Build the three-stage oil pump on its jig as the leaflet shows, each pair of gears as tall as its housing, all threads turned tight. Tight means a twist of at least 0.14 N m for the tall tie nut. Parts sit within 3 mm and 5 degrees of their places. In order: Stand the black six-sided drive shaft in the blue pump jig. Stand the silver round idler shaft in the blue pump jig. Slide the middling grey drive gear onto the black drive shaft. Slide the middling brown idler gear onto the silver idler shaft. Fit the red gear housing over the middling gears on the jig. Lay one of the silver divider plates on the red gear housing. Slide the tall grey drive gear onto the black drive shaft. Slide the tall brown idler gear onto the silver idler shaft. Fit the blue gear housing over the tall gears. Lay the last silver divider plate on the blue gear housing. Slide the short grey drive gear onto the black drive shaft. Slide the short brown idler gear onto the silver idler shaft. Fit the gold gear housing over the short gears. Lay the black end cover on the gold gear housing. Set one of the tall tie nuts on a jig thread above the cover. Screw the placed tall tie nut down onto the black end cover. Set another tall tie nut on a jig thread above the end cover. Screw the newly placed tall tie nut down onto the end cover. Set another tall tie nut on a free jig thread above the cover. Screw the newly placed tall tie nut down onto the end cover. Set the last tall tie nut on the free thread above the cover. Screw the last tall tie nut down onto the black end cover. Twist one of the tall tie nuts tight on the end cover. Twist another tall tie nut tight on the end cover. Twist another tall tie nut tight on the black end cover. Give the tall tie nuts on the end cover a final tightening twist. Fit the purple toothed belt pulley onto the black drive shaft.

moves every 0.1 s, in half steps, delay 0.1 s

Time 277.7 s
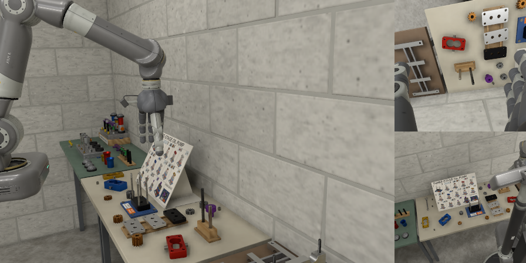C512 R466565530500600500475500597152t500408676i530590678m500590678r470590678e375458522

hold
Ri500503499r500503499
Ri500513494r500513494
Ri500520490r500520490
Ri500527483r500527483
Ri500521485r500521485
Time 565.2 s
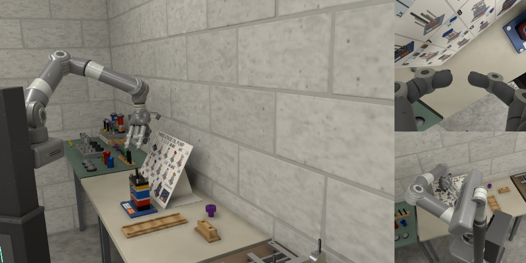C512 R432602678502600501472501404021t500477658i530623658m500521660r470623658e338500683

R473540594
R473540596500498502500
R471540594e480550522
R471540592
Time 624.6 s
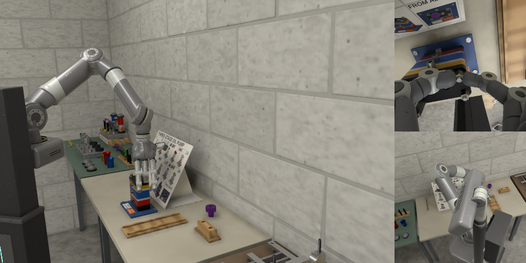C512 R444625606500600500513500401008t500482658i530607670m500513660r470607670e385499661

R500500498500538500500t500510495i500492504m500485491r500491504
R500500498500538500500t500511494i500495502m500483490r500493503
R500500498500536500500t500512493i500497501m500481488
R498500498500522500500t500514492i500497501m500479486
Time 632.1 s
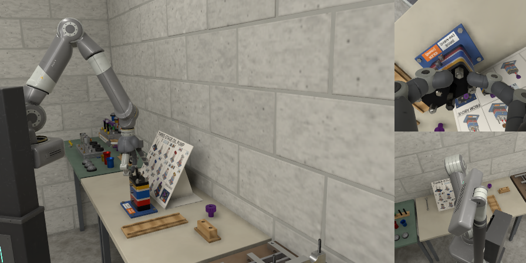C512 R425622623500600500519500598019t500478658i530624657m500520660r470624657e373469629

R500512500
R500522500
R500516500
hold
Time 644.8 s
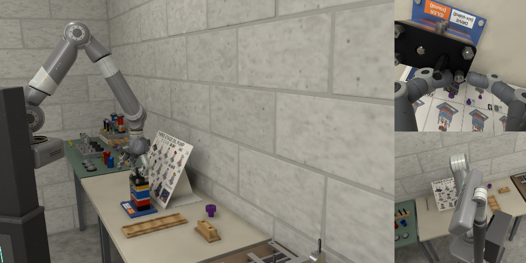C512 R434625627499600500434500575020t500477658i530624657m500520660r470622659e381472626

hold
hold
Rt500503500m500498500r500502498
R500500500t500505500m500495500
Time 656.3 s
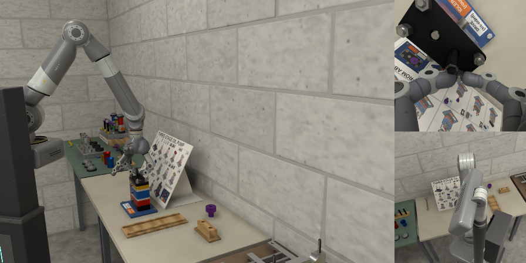C512 R434625627500600500408500539007t500482657i530614665m500512659r470614665e383471616

R498498502500534500500i500492505r500492505
R498498502500534500500i500492505r500492505
R498500502500532500500i500492504r500492505
R498500502500530500500r500493503
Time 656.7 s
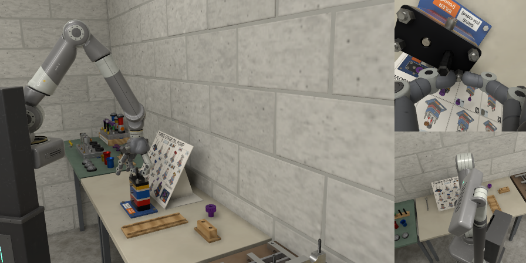C512 R434625627500600500420500561007t500482657i530605672m500512660r470604672e383471618

R498500500500518500500
R498500500500506500500i500496502r500497501
Ri500496502r500497501
hold
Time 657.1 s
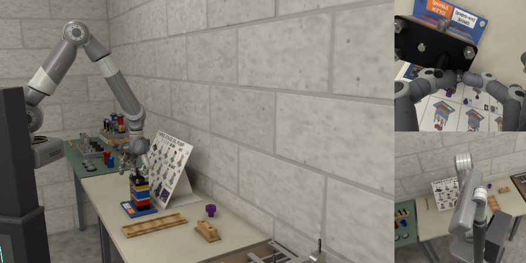C512 R434625627500600500429500571007t500482657i530598675m500513660r470597675e383471619

Rt500510495i500499500m500485491r500499501
Rt500503499i500501499m500495498r500501500
Rt500499500i500502499m500501500r500502499
R496500500t500498500m500502500
Rt500497500m500503500
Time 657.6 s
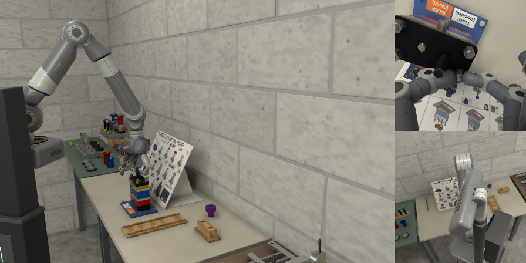C512 R434624627500600500429500571010t500481658i530596676m500514660r470596676e382471619

Rt500496500i500502499m500505500r500502499
Rt500495500i500514492m500507500r500514493
Rt500495500i500517490m500505500r500517490
Rt500498500i500516490r500516490
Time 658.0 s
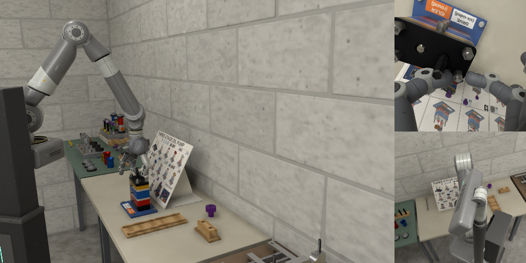C512 R433625627500600500430500571019t500477658i530601673m500519660r470601673e382471619

Rt500501500i500513490r500515489
Ri500511492r500511491
Ri500508494r500507494
hold
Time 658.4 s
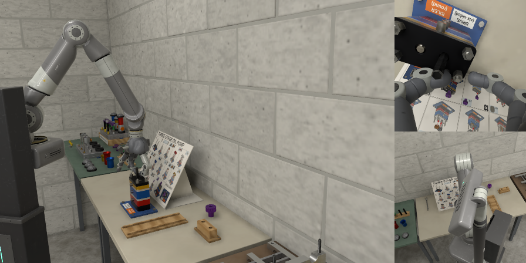C512 R433625627500600500430500571023t500475658i530618662m500521660r470619661e382471619

Ri500501499
Rr500501499
R500496500m500499500
R502484500500504500500t500501500i500502498
R504472498500508500500i500502498
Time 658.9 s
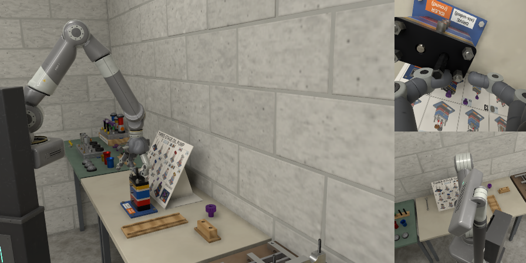C512 R434624627500600500430500571022t500476658i530623659m500521660r470624657e382471619

R510468496500514500500
R514470494500520500500t500501500
R520476494500528500500i500503497
R522480492500534500500
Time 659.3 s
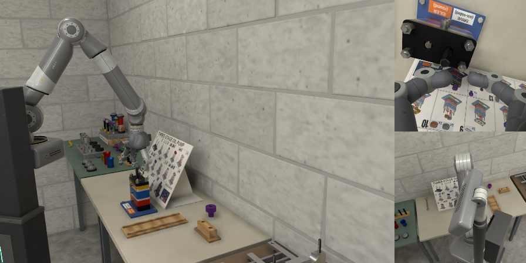C512 R435618627500600500436500577021t500477658i530623659m500520660r470624657e378468618

R522480492500536500500
R522482492500536500500
R522482492500534500500
R524482490498534500500
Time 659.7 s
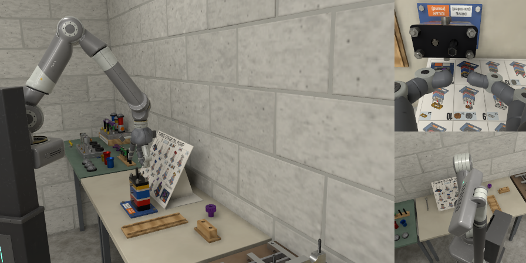C512 R441613625500600501462500592020t500477658i530623659m500520660r470624657e377468619

R524482490498536500500
R522482492500536500500
R522480492500536500500
R522480492500534500500
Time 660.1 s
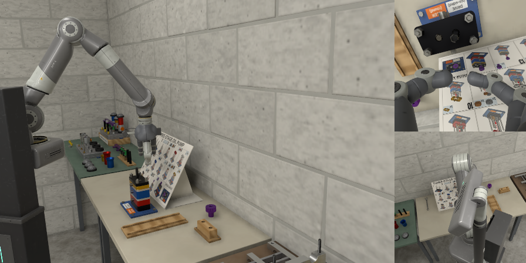C512 R446609623500600500489500599020t500477658i530623659m500520660r470624657e377469620

R522484492500534500500
R516488490500536500500
R510492490500536500500
R504498488500536500500
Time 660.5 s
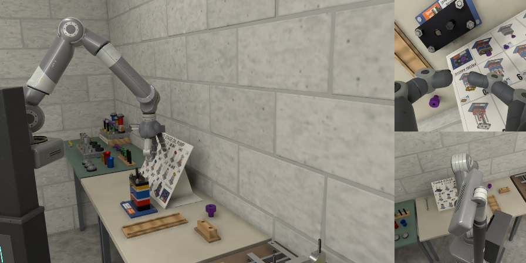C512 R450605621500600500516500599020t500477658i530623659m500520660r470624657e378469622

R496504488500534500500
R492508488500534500500
R490510488500536500500
R488510488500536500500
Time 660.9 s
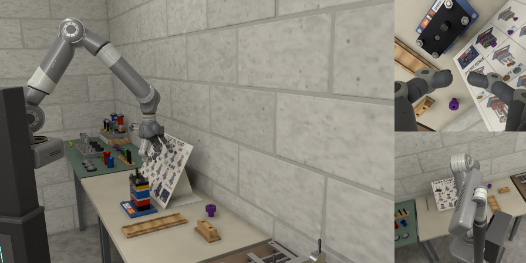C512 R450606618500600500543500590020t500477658i530623659m500520660r470624657e378470623

R488510490500534500500
R488510488500534500500
R490510486500536500500
R490510486500536500500
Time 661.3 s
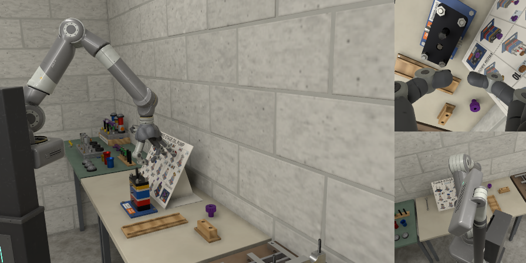C512 R447608615500600500566500575020t500477658i530623659m500520660r470624657e378470625

R488510488500534500500
R488510488500534500500
R490510488498536500500
R490510488498536500500
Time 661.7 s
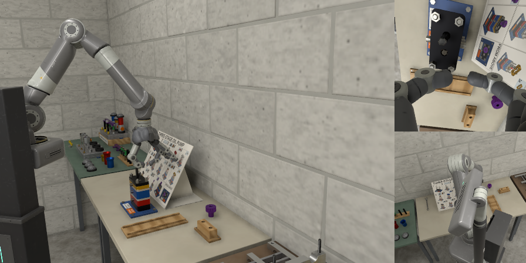C512 R445611612500600500584500554020t500477658i530623659m500520660r470624657e378470626

R488510488500534500500
R488510486500534500500
R490510488500536500500
R490510488500536500500
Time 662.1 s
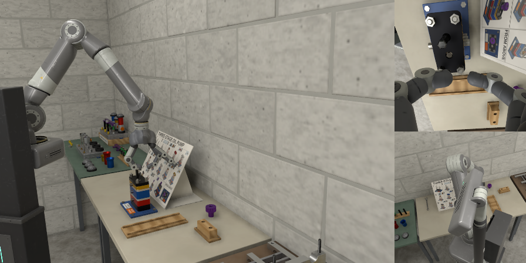C512 R443613610500600500596500528020t500477658i530623659m500520660r470624657e378471628

R490510488500534500500e502506516
R490508488500534500500
R488510490500536500500
R488510488500536500500
